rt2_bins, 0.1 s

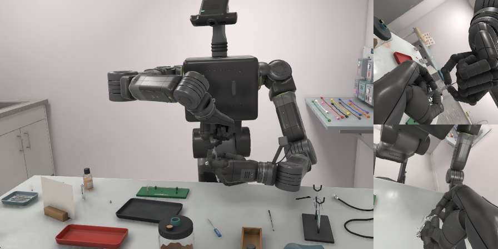R 438 -39 193, -5 4 -100, -80 60 6, 0, tips 18 37 106, 19 54 109, 7 45 62, -10 42 56, -22 42 51. L 434 -49 172, -67 -72 18, -73 68 0, 0, tips 18 -35 106, 19 -55 108, 7 -45 63, -10 -43 56, -22 -42 51. Base. Camera 1378 -68 502, -97 -5 -24, -4 100 -4

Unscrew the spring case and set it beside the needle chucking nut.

0 128 128 128 128 128 156 255 128 128 128 128 128 128 128 128 128 128 128 128 128 128 128 128 128 128 128 128 128 255 128 128 128 128 128 128 128 128 128 128 128 128 128 128 128 128 128 128
